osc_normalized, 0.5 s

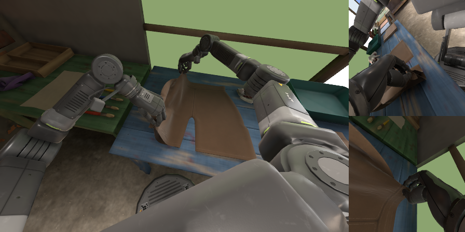R 663 -335 878, 8 -7 -99, 74 67 2, 0, tips 20 47 120, 26 62 126, 3 60 125, -12 55 122, -28 56 109. L 341 -53 948, -1 -1 -100, 59 81 -1, 0, tips 21 -49 120, 23 -61 127, 4 -55 124, -13 -51 122, -27 -54 109. Base. Head -22 52. Camera 100 -28 1334, 51 -23 -83, -37 -93 3

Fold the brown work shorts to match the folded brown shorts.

[-0.007, 0.000, 0.006, -0.001, -0.001, 0.000, 1.00, 0.000, 0.000, 0.000, 0.000, 0.000, 0.000, 0.000, 0.000, 0.000, 0.000, 0.000, 0.000, 0.000, 0.000, 0.000, -0.008, 0.000, 0.003, -0.001, -0.001, 0.000, 1.00, 0.000, 0.000, 0.000, 0.000, 0.000, 0.000, 0.000, 0.000, 0.000, 0.000, 0.000, 0.000, 0.000, 0.000, 0.000, -0.307, -0.476, 0.087, 0.000, 0.000]
